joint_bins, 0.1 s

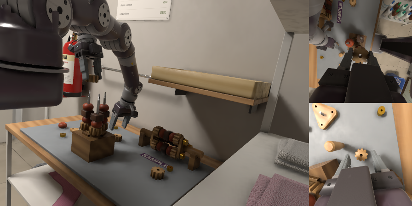R joints -22 79 9 50 30 37 -86, 557 80 86, 3 34 -94, 99 -10 0, 64. L joints -12 -2 41 105 34 36 -106, 366 51 322, 0 -34 -94, -100 0 0, 46. Torso joints 869. Base. Camera -109 -621 405, 78 59 -19, 62 -77 14

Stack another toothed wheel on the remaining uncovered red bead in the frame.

128 133 127 124 128 128 128 175 129 130 131 127 131 126 122 116 128 128 128 128
